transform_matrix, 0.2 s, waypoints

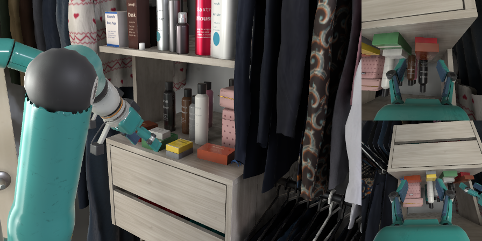R 431 -95 107, 67 0 -74, 1 100 0, 66. L 607 140 79, 71 -13 -69, 18 98 0, 72. Camera -201 -736 453, 73 61 -31, 64 -77 -1
right matrix: -0.745 0.007 0.667 0.431 0.009 1.000 -0.001 -0.095 -0.667 0.005 -0.745 0.107; gripper: 0.066
left matrix: -0.678 0.185 0.712 0.607 0.129 0.983 -0.133 0.140 -0.724 0.002 -0.690 0.079; gripper: 0.072

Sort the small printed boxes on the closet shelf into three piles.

right matrix: -0.744 0.007 0.668 0.431 0.009 1.000 -0.001 -0.095 -0.668 0.005 -0.744 0.107
left matrix: -0.680 0.186 0.709 0.564 0.129 0.983 -0.133 0.129 -0.721 0.001 -0.693 0.090
